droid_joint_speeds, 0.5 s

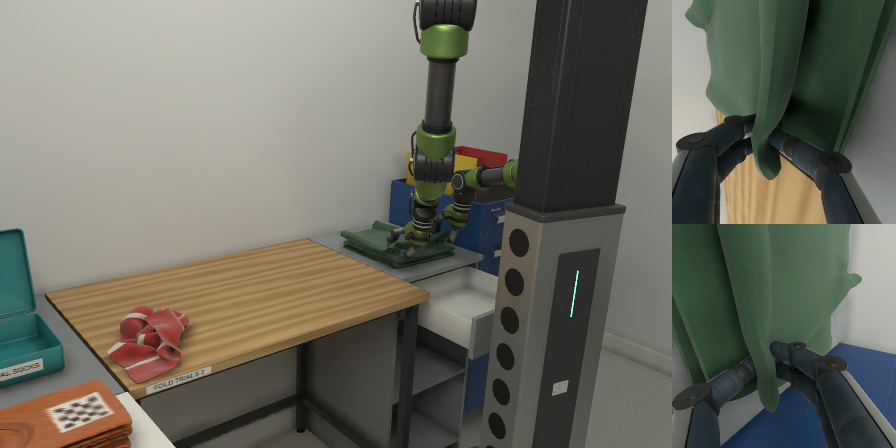R joints -6 6 67 0 -67 -8, 583 -154 872, 70 17 -69, 67 17 72, 4, tips 0 -26 143, 12 -5 144, -12 -6 144. L joints -32 8 60 -5 -63 48, 522 37 849, 70 17 -69, -67 -16 -72, 2, tips 0 -7 141, 12 -27 146, -12 -26 146. Torso joints 842. Base. Camera -1100 1046 1497, 86 -42 -28, -43 -90 3

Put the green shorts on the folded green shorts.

[0.00, -0.02, 0.01, 0.00, 0.01, 0.00, 1.00, 0.000, 0.000, 0.000, 0.000, 0.000, 0.000, 0.000, 0.000, 0.000, -0.02, -0.01, -0.01, 0.00, 0.02, 0.02, 1.00, 0.000, 0.000, 0.000, 0.000, 0.000, 0.000, 0.000, 0.000, 0.000, 0.000, 0.000, 0.000, 0.000]
